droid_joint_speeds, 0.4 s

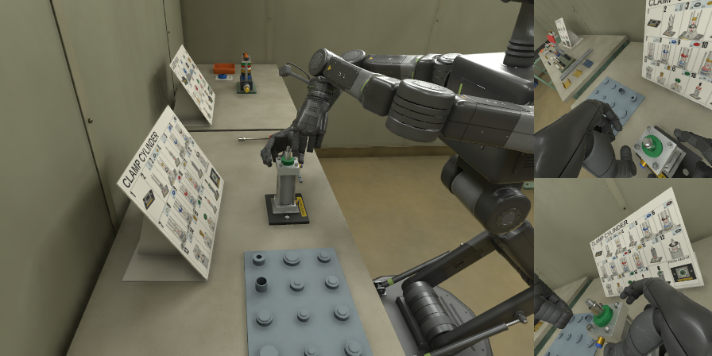R joints 85 50 -104 100 89 4 69, 545 -63 145, 0 94 -34, 100 0 0, 73, tips 15 4 125, 24 93 126, 6 91 126, -10 40 66, -21 39 60. L joints 103 2 -92 77 73 -112 138, 521 -5 201, 7 -11 -99, -39 -92 7, 13, tips 17 -28 107, 17 -68 108, 6 -44 74, -10 -40 66, -21 -39 60. Torso joints 271. Base. Camera 682 778 614, -9 -85 -53, -100 9 2

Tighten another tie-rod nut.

[0.00, -0.01, 0.00, -0.01, -0.02, 0.00, 0.02, 0.21, 0.000, -0.005, 0.002, 0.000, 0.000, 0.000, 0.000, 0.006, 0.000, 0.000, 0.000, 0.000, 0.000, 0.000, 0.000, 0.14, -0.30, -0.27, -0.49, 0.32, -0.11, -0.06, 0.91, 0.000, 0.000, 0.000, 0.003, 0.010, 0.000, 0.000, 0.000, 0.000, 0.000, 0.000, 0.000, 0.000, 0.000, 0.000, 0.002, 0.000, 0.000, 0.000]
